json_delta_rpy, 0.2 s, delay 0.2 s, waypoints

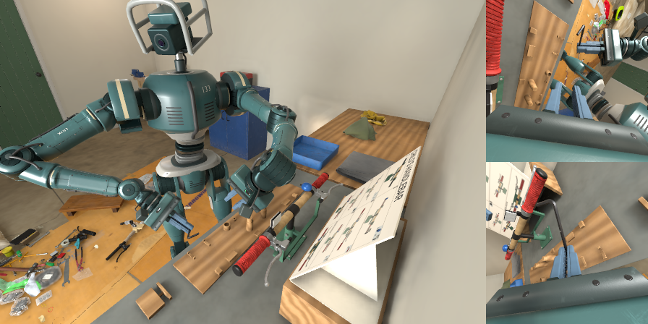R 392 -125 133, 52 61 -60, 14 -76 -64, 4. L 474 -6 254, -59 -24 -77, -64 -44 63, 21. Base. Camera 915 -209 656, -77 41 -49, 47 88 0

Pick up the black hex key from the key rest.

{"right": {"position": {"x": 1.1, "y": 44.7, "z": 20.0}, "rotation": {"roll": -5.5, "pitch": -13.1, "yaw": 22.8}, "grip": 0.00}, "left": {"position": {"x": 0.0, "y": -0.1, "z": 0.3}, "rotation": {"roll": 0.6, "pitch": -0.1, "yaw": 0.5}}, "base": {"forward": 0.0, "left": 0.1, "turn_left": 0.0}}
